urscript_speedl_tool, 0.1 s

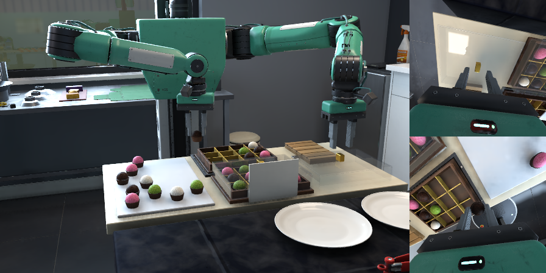R -32 346 1261, 1 100 -1, -100 1 10, 33. L 377 351 1124, 0 100 0, -97 0 -25, 40. Base. Camera 1205, -1 28 96, 100 2 0

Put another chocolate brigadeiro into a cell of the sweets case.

speedl(in_tool([-0.089, -0.212, -0.005, -0.03, 0.00, 0.00]), a=5) # right
rq_move(185) # right
speedl(in_tool([0.000, 0.000, 0.000, 0.00, 0.00, 0.00]), a=5) # left
rq_move(162) # left
set_base([0.000, 0.000, 0.00])
